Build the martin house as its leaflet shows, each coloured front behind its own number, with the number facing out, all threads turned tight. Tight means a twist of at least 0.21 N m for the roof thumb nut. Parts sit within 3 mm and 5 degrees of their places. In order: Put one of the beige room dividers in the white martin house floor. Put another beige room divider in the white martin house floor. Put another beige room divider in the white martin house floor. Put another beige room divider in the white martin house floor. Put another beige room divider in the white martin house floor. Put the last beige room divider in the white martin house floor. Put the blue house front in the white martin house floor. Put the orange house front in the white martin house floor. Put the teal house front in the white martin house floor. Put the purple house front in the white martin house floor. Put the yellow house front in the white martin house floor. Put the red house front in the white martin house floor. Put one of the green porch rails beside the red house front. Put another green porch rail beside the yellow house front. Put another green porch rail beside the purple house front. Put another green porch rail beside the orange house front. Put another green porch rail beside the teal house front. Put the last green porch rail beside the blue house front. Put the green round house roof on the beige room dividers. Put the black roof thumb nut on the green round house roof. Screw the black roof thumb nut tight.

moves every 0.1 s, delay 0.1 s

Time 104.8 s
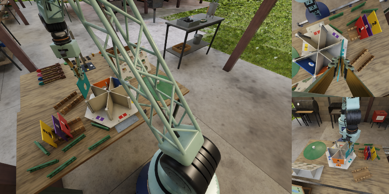C548 R380627413501600494401500488004e453481349

R499507501
R500505500
R499504502
R499504503
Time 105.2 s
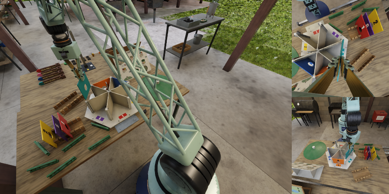C548 R380630414501600495401500488004e452482349

R500506502
R500508500
R500514498502500500500
R501522496504499500500
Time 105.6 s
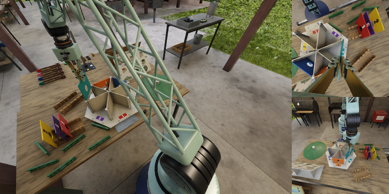C548 R380633414501600495401500488004e451483351

R501533495504500501500
R501539495504500501500
R500545498
R499545499
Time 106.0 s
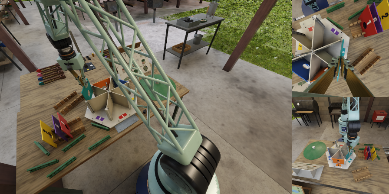C548 R380649412500600501401500487004e447486351

R500541500
R500534500
R500523500
R500515500
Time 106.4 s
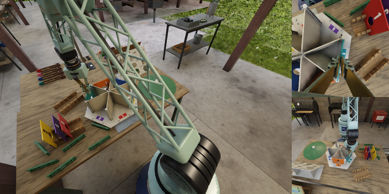C548 R380666412500600500401500487004e441495356

R500506499
hold
R500501500
hold
hold
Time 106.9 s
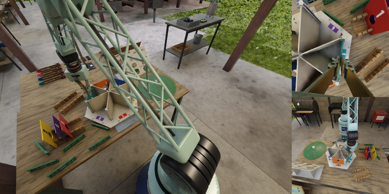C548 R380668412500600501401500487004e439497358

hold
R500501500499500500512
hold
hold
R500500500500500500500
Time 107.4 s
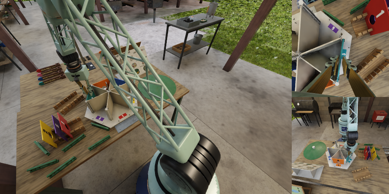C548 R380668412500600500401500487018e439497358

R500495500
R500486500
R500474496
R499466491500499500500
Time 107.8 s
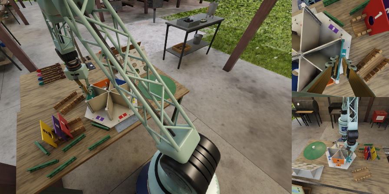C548 R380662412500600500401500487018e442494355

R495467480500497499500
R488473467500494499500
R481483458500492499500
R477491455499490500500
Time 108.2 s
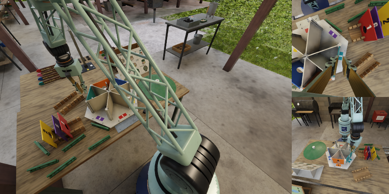C548 R376651401500600501402500481018e444486348

R473498455499489500500
R471502456499489500500
R470505457499488500500
R471507458498488500500
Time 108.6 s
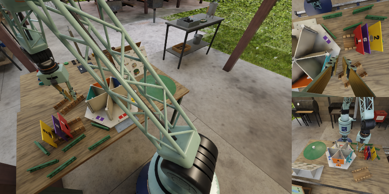C548 R365650381500600501406501465018e438484336

R470509458498489500500
R470510458499489501500
R472511458499489501500
R474512458499490501500
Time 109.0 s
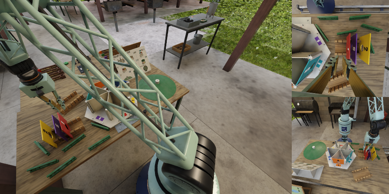C548 R351654363501600501414501449018e428487326

R477513462499493501500
R482513468499495501500
R489510478499497501500
R494509487
